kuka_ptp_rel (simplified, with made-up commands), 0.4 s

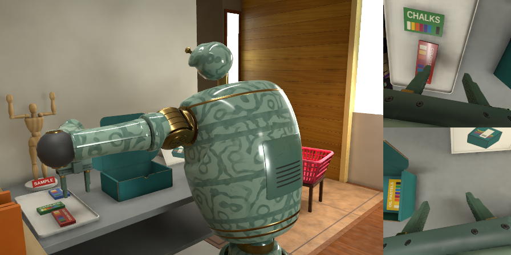R joints 121 41 -98 132 102 -95 109, 489 -113 880, 41 10 -91, 24 -97 0, 75. L joints 60 87 -46 118 120 -106 62, 434 431 802, 0 -1 -100, -3 -100 1, 65. Torso joints 164. Base. Camera -623 766 1209, 77 -62 -18, -63 -78 -2

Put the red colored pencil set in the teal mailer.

L: PTP_REL {A1 -5.10, A2 7.33, A3 -4.04, A4 -4.14, A5 -4.37, A6 14.92, A7 -15.97}
